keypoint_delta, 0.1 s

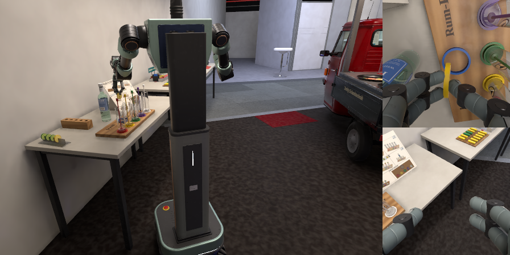R 24 132 1858, -39 64 66, 86 0 50, 57, tips 0 -38 145, 12 37 146, -12 36 146. L -559 405 1718, -5 99 -9, 90 0 -44, 2, tips 0 10 145, 12 -9 146, -12 -9 146. Base. Camera 1430, -1 38 93, 100 2 0

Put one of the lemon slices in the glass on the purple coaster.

R500500500496500498504500502t500500500i500500500m500500500 L529473532500501511507501506t500495498i500504499m500504499 B500500500
